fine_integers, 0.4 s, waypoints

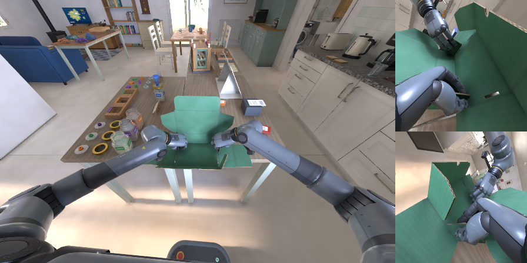R 575 -76 862, 41 5 -91, -14 99 0, 0, tips 16 36 123, 24 50 124, 6 50 124, -13 50 121. L 569 136 840, 33 12 -94, -37 93 -2, 9, tips 16 -30 124, 24 -54 122, 6 -58 124, -14 -59 122. Base. Head 4 45. Camera 128 6 1421, 70 5 -71, 7 -100 0
57500,-7560,86222,-1856,27112,353,0,1648,3645,12308,2372,4987,12440,560,5037,12390,-1284,5000,12082,56924,13618,83965,-5343,27330,710,935,1588,-3049,12356,2421,-5431,12205,560,-5836,12432,-1360,-5865,12157,0,0,0,689,7923

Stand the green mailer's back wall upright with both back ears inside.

57467,-7746,85660,-1813,27196,327,0,1989,6186,11159,2277,3429,11709,560,4311,12014,-1296,4559,11909,57028,13645,83460,-5344,27359,796,2079,1741,-2842,12352,2542,-7007,12624,560,-6180,12468,-1419,-6255,12147,-4,0,6,672,7935
